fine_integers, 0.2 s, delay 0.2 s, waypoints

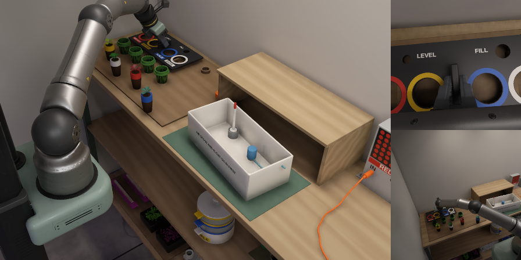R 671 478 44, 47 1 -89, 2 -100 0, 11. Base. Camera -201 -912 921, 46 62 -63, 80 -59 0
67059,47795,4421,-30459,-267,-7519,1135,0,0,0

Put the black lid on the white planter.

66756,47362,7652,-30433,-270,-7549,23,-2,-20,0
